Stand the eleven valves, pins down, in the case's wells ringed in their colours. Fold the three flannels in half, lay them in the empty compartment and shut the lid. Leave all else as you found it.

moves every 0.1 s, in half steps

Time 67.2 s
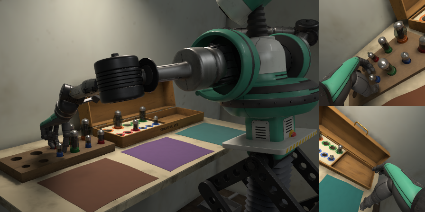C513 R557545625500600501427500568096t515488623i521606624m504606625r487607622l472604602e659492593 L421593502500600500577500436039t515480624i524426625m506427625r490460565l479461560e482524415

L500498500
hold
hold
hold
L501500497t500495500i500505500m500504500
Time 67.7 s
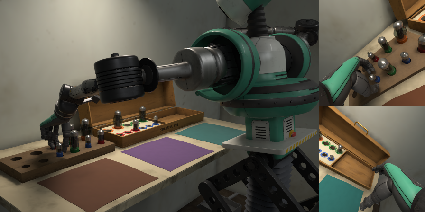C513 R557545625500600501427500568096t515488623i521606624m504606625r487607622l472604602e659492593 L421593502500600500576500435039t515480624i524426625m506427625r490460565l479461560e482524415

hold
L501500497t500495500i500505500m500504500
Lt500496500i500505500m500504500
Lt500496500i500504500m500504500
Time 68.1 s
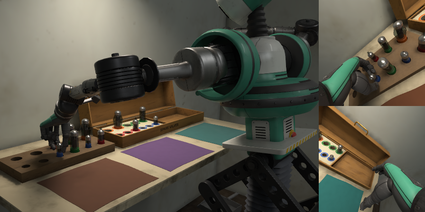C513 R557545625500600501427500568096t515488623i521606624m504606625r487607622l472604602e659492593 L421593502500600500576500435027t515474624i524433625m506432625r490460565l479461560e482524415

Lt500496500i500505500m500504500
Lt500496500i500505500m500504500
Lt500496500i500505500m500504500
Lt499496500i500505500m500504500
